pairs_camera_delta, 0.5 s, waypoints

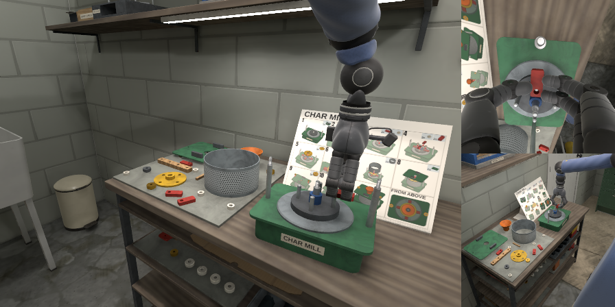R 260 91 604, 0 94 35, -50 30 -81, 15, tips 0 -22 160, 15 16 161, -15 16 161. Base. Camera 433, 1 -94 -35

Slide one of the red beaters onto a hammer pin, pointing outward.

position x=+0 y=+32 z=+12 grip=-15 thumb thumb_x=+0 thumb_y=+8 thumb_z=-5 index index_x=+0 index_y=-6 index_z=-4 middle middle_x=+0 middle_y=-6 middle_z=-3 | base forward=+0 left=+0 turn_left=+0.0
